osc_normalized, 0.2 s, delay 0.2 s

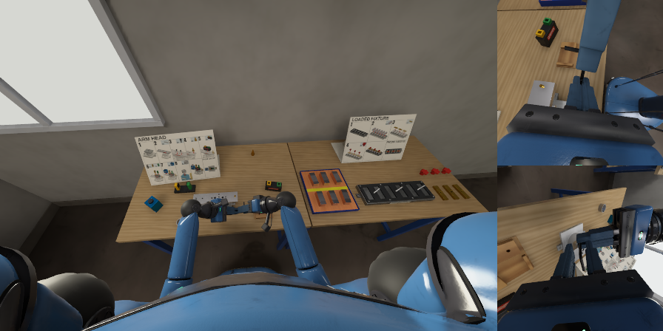R 397 0 165, 17 72 -67, -18 69 70, 24. L 405 38 137, 20 -69 -69, -97 -3 -25, 4. Base. Camera 104 -5 889, 60 -4 -80, -7 -100 0

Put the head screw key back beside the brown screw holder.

[-0.013, -0.043, 0.036, 0.000, 0.000, 0.000, 0.48, 0.000, 0.000, 0.000, 0.000, 0.000, 0.000, 0.99, 0.000, 0.000, 0.000]
